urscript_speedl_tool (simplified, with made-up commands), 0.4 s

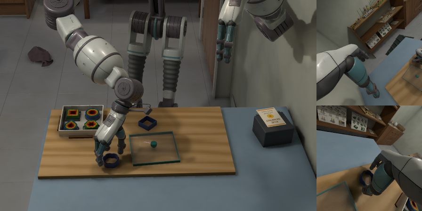R -160 1248 1432, 0 100 0, -72 0 -69, 47, tips 21 12 153, 21 104 154, 9 55 93. L 219 798 1440, 0 100 0, 27 0 96, 119, tips 21 13 152, 30 -130 154, 6 -130 154. Base. Camera 2077, 1 58 81, 100 -1 0

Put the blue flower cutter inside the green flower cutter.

right: speedl(in_tool([0.001, 0.002, 0.008, -0.01, 0.00, 0.00]), a=5)
right: rq_move(165)
right: set_thumb([0.000, 0.013, 0.000])
right: set_index([0.000, -0.010, 0.000])
right: set_middle([0.000, 0.000, 0.000])
left: speedl(in_tool([0.000, 0.000, 0.000, 0.00, 0.00, 0.00]), a=5)
left: rq_move(0)
left: set_thumb([0.000, 0.000, 0.000])
left: set_index([0.000, 0.000, 0.000])
left: set_middle([0.000, 0.000, 0.000])
set_base([0.000, 0.000, 0.000])
